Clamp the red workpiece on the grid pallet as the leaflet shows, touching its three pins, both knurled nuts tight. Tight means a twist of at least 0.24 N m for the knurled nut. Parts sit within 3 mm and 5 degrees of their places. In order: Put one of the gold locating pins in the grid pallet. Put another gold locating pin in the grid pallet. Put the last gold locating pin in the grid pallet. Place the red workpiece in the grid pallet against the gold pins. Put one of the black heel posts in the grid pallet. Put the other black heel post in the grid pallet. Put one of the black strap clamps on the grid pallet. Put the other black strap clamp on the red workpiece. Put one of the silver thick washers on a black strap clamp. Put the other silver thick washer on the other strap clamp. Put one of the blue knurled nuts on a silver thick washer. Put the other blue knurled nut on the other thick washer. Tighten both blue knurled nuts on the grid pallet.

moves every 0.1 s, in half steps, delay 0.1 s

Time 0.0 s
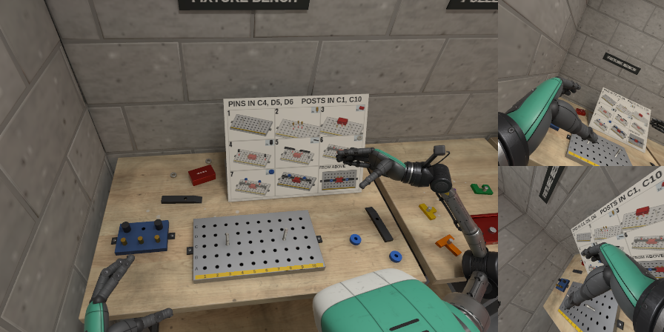C544 R575646399406516470469496595096t515488623i521606624m504606625r487607622l472604602e678702358 L460637313559526576566539435096t515512623i521394624m504394625r487393622l472396602e460714232

hold
R501494499 L501496499
R502484496e497490500 L502486496e498490504
R503472494501500501500e497480497 L503472494501500501500e498480507
R503460494e497466494 L503460492e501468504
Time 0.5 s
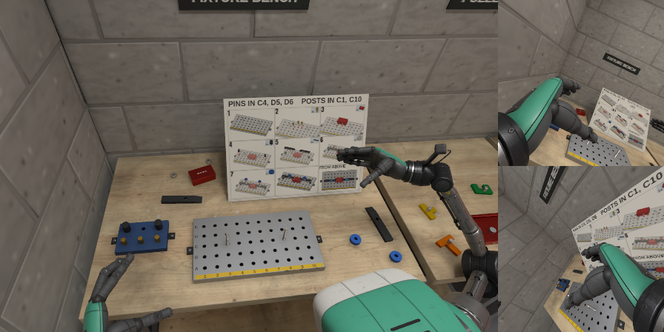C544 R575643399406516470469496595096t515488623i521606624m504606625r487607622l472604602e678700358 L460634313559526576565539435096t515512623i521394624m504394625r487393622l472396602e459712233

R502456496e493460496 L503456494e501460501
R500446497e490454498 L502448496e501450499
R500450500e492454497 L500450500e503452497
R500454500e494454494 L500454500e504454496
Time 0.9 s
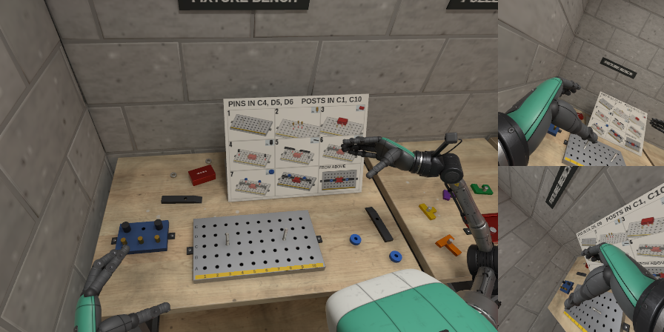C544 R576632398406516470469495595096t515488623i521606624m504606625r487607622l472604602e676691358 L461624312559526576565540435096t515512623i521394624m504394625r487393622l472396602e460701233

R500458500e497456491 L500456500e506456494
R500458500e499454490 L500458500e506458494
R501456501e499454490 L500458500e506458494
R500458500e497456491 L500456500e506456494
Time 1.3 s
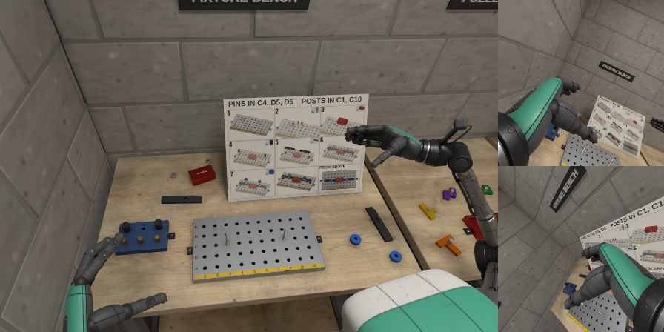C544 R576623398406516470469495595096t515488623i521606624m504606625r487607622l472604602e675681356 L461614312560526576565539435096t515512623i521394624m504394625r487393622l472396602e461692232

R500458500e497456491 L499456501e504454496
R500460500e499456490 L499460501e504458496
R499460501e497456491 L500460500e504460496
R499462501e497458491 L500460500e504460496
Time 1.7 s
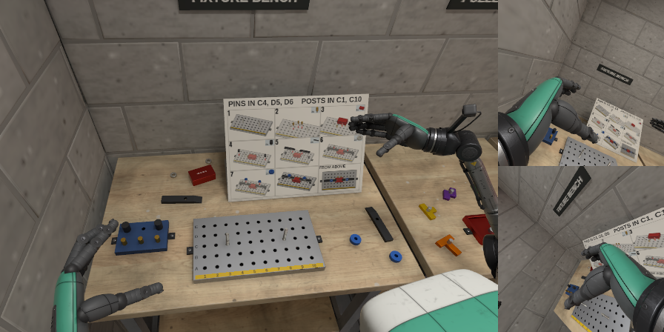C544 R576614398406516470469496595096t515488623i521606624m504606625r487607622l472604602e675672354 L461606312560526576565539435096t515512623i521394624m504394625r487393622l472396602e462682231

R501460501e496458493 L499460501e504458496
R501460501e496458493 L499460501e506460497
R499458501e496454493 L499458501e504456499
R499458501e499454493 L499458501e504456499
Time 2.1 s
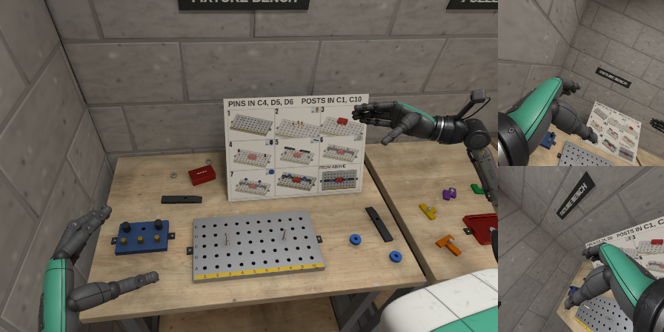C544 R576605398406516470469495595096t515488623i521606624m504606625r487607622l472604602e674663353 L460597312560526576565539435096t515512623i521394624m504394625r487393622l472396602e462673230

R500458503e496456496 L499456501e503456500
R500460503e496458496 L500458503e503458500
R499464501499500499500e497458494 L500462503e504462502
R499468501e499460493 L499466501e504466504
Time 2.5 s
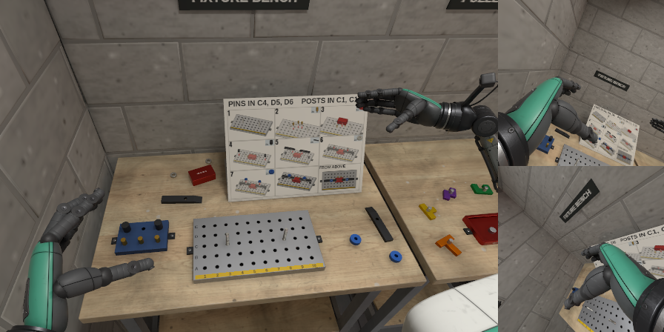C544 R575597399406516470469496595096t515488623i521606624m504606625r487607622l472604602e673654352 L460588313560526576565539435096t515512623i521394624m504394625r487393622l472396602e463664230

R499474501e500464492 L499472501499500499500e507472507
R500484503e502476493 L499484501e505484511
R500492503 L500494503e503496509
Le500502506
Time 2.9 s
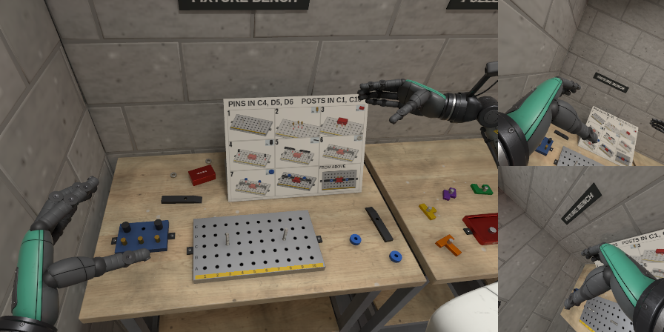C544 R575594399406516470469496595096t515488623i521606624m504606625r487607622l472604602e673648350 L460585313560526576565539435096t515512623i521394624m504394625r487393622l472396602e464661232

R499498501
hold
hold
B500500499
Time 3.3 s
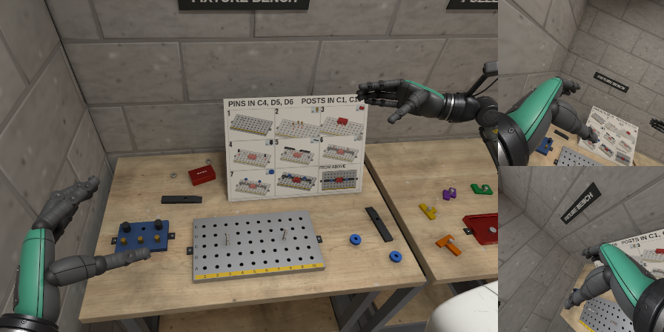C544 R575594400406516470469496595096t515488623i521606624m504606625r487607622l472604602e673648350 L460585313560526576565539435096t515512623i521394624m504394625r487393622l472396602e464661233

B503504492
B508511479
B514519464
B519525450
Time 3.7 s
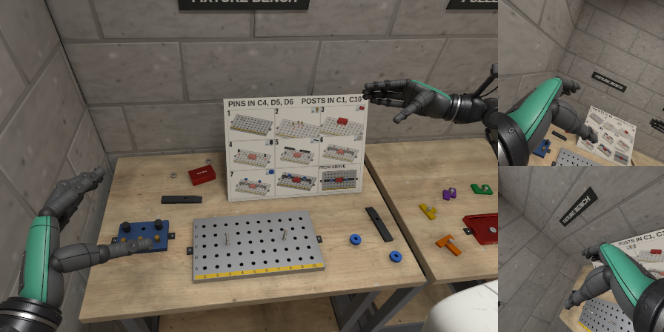C544 R579593400404516476475496597096t515488623i521606624m504606625r487607622l472604602e673648346 L459584321564526572561539431096t515512623i521394624m504394625r487393622l472396602e458661241

B524531439
B527534431
B529536427
B530536427
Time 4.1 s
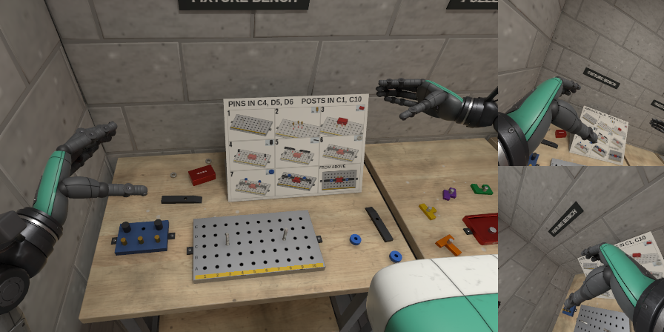C544 R588593404402516495494496600096t515488623i521606624m504606625r487607622l472604602e671648332 L455585349577526558547539421096t515512623i521394624m504394625r487393622l472396602e439661270

B528535430
B525531436
B521527446
B516521459
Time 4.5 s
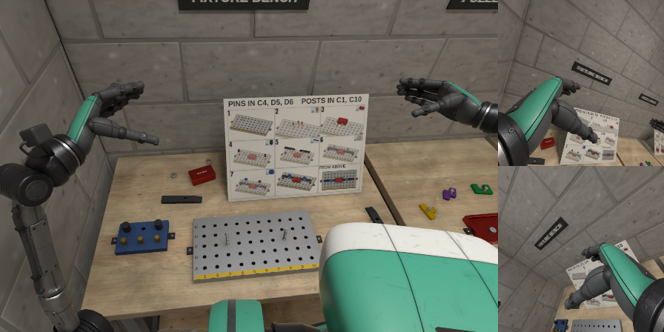C544 R598593407402517513512496599096t515488623i521606624m504606625r487607622l472604602e666648320 L457585377586526543532538413096t515512623i521394624m504394625r487393622l472396602e427660302

B510513474
hold
hold
hold
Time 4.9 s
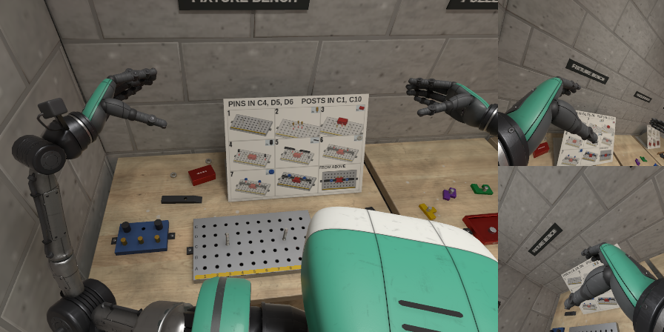C544 R601594407403516517517496598096t515488623i521606624m504606625r487607622l472604602e665648317 L459585384588526539527539412096t515512623i521394624m504394625r487393622l472396602e425660310

hold
hold
hold
hold
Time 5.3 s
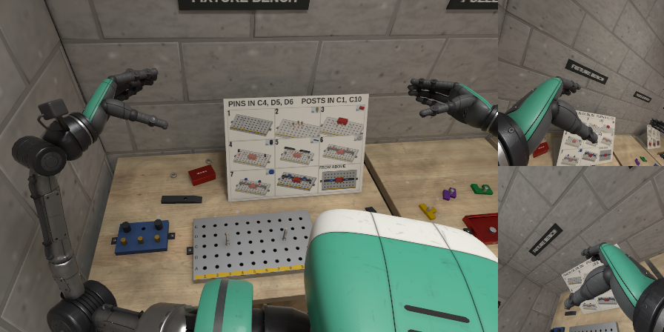C544 R601593407403516517517496598096t515488623i521606624m504606625r487607622l472604602e665648317 L459585384588526539528539412096t515512623i521394624m504394625r487393622l472396602e425660310

hold
hold
Lm500502500
Li498500500m500519499r500511501l500502501
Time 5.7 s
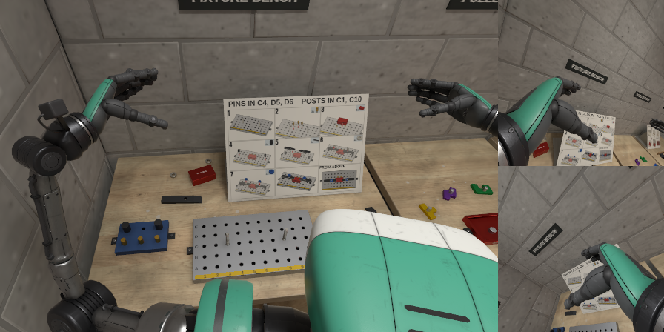C544 R601593406403516517517496598096t515488623i521606624m504606625r487607622l472604602e665648317 L459584383588526539528539412096t515512623i521394624m504394625r487393622l472396602e425660310

Li496500500m500544485r500542494l502524507
R500500500 Li495500500m502556462r502564467l506554496
Lm502543456r503553448l507562468
Li498500500m502519467r502525453l504539454
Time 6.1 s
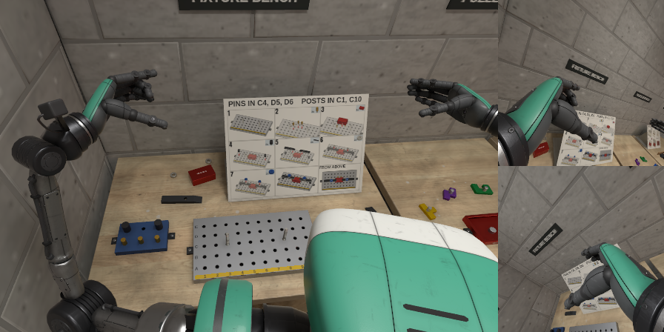C544 R601593406403516517517496598096t515488623i521606624m504606625r487607622l472604602e665648317 L459584384588526539528539412073t515512623i516395624m505452592r489456593l477448599e425660310

Lr501504475l502513464
Lm500501493
Li499501500m500500496r500500497l501500494
L494514500497498500500t500494501i499506501
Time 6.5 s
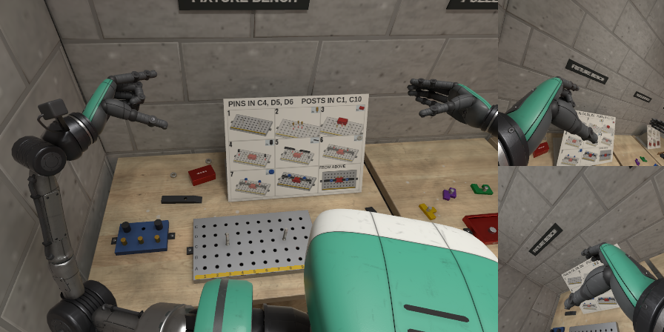C544 R601593406403516517517496598096t515488623i521606624m504606625r487607622l472604602e665648317 L459584384588526539528539412072t515512623i515395624m506456576r490460568l479461563e425660310

L486538497496494501500t500489501i500511501
L473566492491490503500t500488501i500514501
L463594491487488504500t500487500i500513500
L456612489484486504500t500487500i500513500
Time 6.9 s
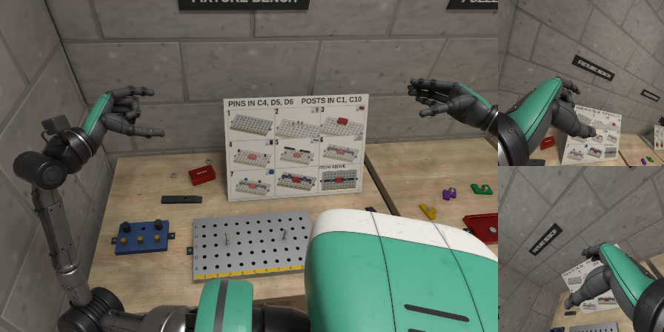C544 R601593406403516517517496598096t515488623i521606624m504606625r487607622l472604602e665648317 L454598383585530543533534412051t515499624i515410625m506456575r490460566l479461560e429671309

L452622490483484505500t500487500i500512500
L451626489480482505500t500486500i500513500
L451626489480482505500t500488500i500512500
L451624489481482507500t500490500i500511500
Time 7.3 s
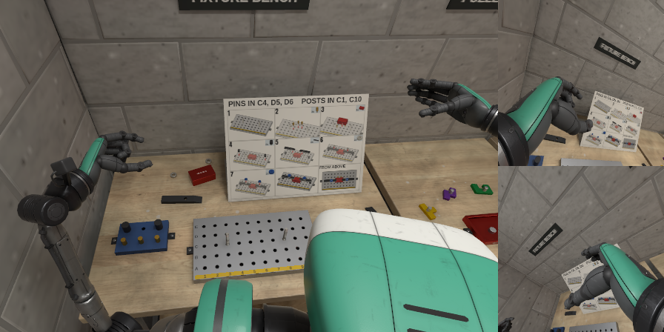C544 R601593406403516517517496599096t515488623i521606624m504606625r487607622l472604602e665648317 L443624381578538550544523413027t515483624i515425625m506456575r490460566l479461560e439686300

L451626489481482507500t500492500i500505500
L451626489481482507500t500502500i500501500
L452626490481482507500t500492498i501511497m500500498r500499499l500500498
L452626490482482504500t500499500i500502500m500500499r500499500l500500499
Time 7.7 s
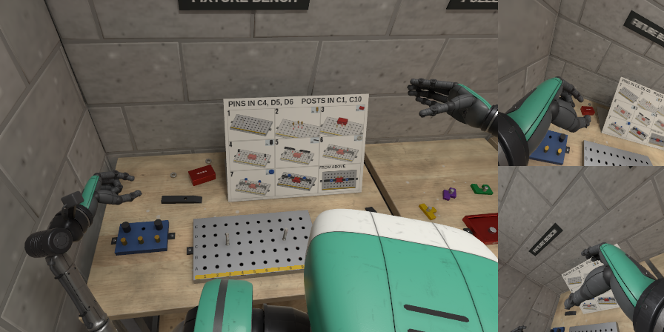C544 R601593406403516517517496598096t515488623i521606624m504606625r487607622l472604602e665648317 L432651379569547554555514417019t515478624i516432625m506456574r490460566l479461560e450696290

L452626490482482504500t500493499i500506499r500500499
L449626490481482507500t502482495i502515495m500500498r500500498l500499498
L449626490481482507500t500498500i500501500m500500501r500501500l500500501
L452622490483482505500t501491498i501507498m500500499r500500499l500500499
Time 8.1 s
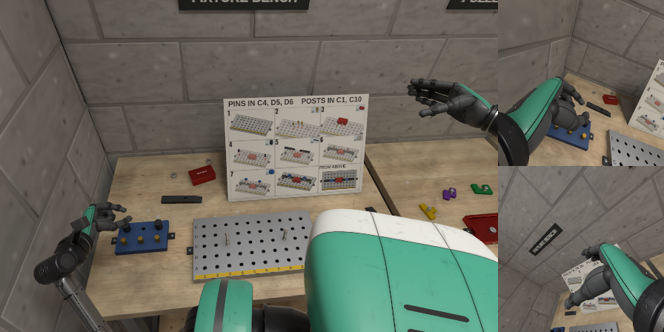C544 R601593406403516517517496598096t515488623i521606624m504606625r487607622l472604602e665648317 L421678377561556556565506424000t516464621i517445622m506456572r490460565l478460558e458700282

L458614491484484504500t499510503i498487504m500500502r500500502l500500501
L465594492486486503500
L473568495489488503500r500500501l501500501
L484538498
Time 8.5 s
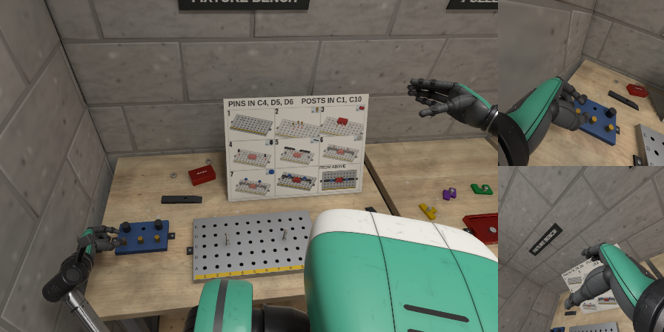C544 R601593406403516517517496598096t515488623i521606624m504606625r487607622l472604602e665648317 L413699375554563556572500431013t515473624i515433626m506456574r490460566l478461559e462701279

L494514497497498503500i500499500
L499502499
hold
hold
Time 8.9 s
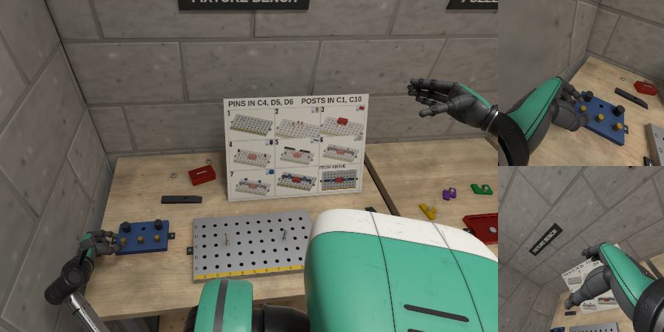C544 R601593406403516517517496598096t515488623i521606624m504606625r487607622l472604602e665648317 L413701375553564556573500431015t515474624i515432626m506456574r490460566l479461559e463701278

hold
hold
L500498500
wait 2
L500500503
L498512510
L497524520
L497532523
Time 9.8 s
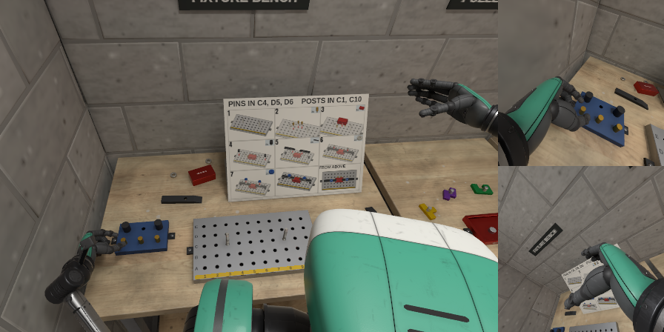C544 R601593406403516517517496598096t515488623i521606624m504606625r487607622l472604602e665648317 L412702376553564556573500431015t515474624i515432626m506456574r490460566l479461559e462701280

L498532521501498499500
L498532513
L500528506
L500516500
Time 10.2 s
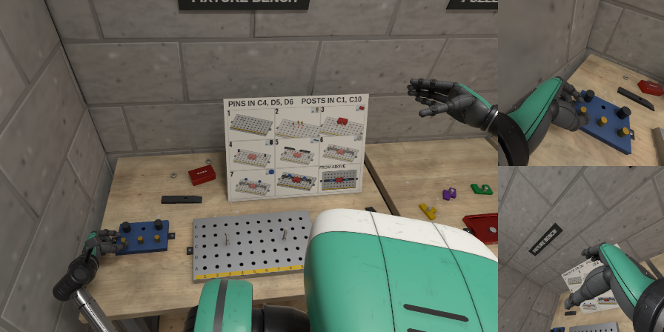C544 R601593407403516517517496598096t515488623i521606624m504606625r487607622l472604602e665648317 L412709380553563556573500432015t515474624i515432626m506456574r490460566l479461559e464702281

hold
hold
L500500500t500497500i500504500
L501502499t500495500i500506500
Lt500495500
